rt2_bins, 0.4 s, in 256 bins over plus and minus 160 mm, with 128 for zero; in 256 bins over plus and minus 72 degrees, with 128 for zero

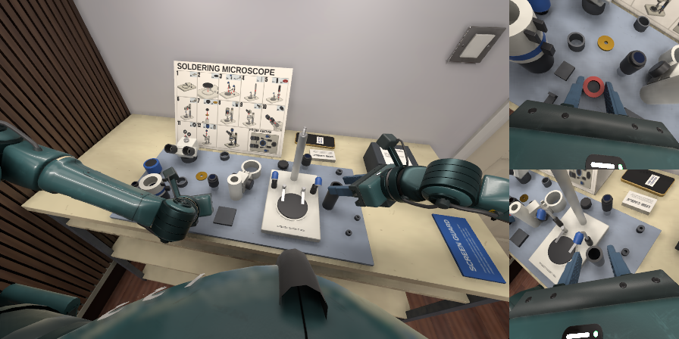R 454 -148 962, 50 48 -72, 70 -72 0, 48. L 400 237 878, 67 24 -71, 34 -94 0, 37. Base. Head 10 46. Camera 109 14 1342, 68 12 -72, 17 -99 0

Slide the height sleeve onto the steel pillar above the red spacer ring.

0 130 131 116 128 128 128 145 128 128 128 128 128 128 255 128 128 128 128 128
